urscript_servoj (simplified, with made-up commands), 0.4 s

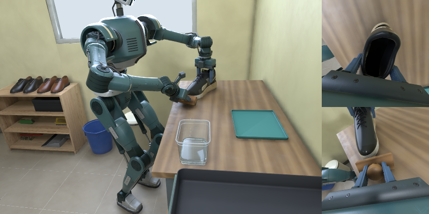R joints 70 49 -100 112 -81 24 -35, 395 -31 45, 9 79 -61, 99 -15 -4, 37. L joints 62 46 -67 110 -108 100 135, 422 200 78, -1 3 -100, 97 -24 -1, 70. Torso joints 372. Base. Camera 853 -1054 517, -46 78 -42, 87 48 -7
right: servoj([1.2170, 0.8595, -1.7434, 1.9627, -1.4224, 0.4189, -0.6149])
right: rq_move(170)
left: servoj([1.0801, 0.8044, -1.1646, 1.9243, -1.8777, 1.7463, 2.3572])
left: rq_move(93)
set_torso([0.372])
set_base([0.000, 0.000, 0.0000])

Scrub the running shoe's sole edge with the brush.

right: servoj([1.2281, 0.8675, -1.8058, 2.0603, -1.8395, 0.3281, -0.1654])
right: rq_move(255)
left: servoj([1.0717, 0.8012, -1.1654, 1.9302, -1.8762, 1.7276, 2.3538])
left: rq_move(114)
set_base([0.000, 0.000, -0.0004])
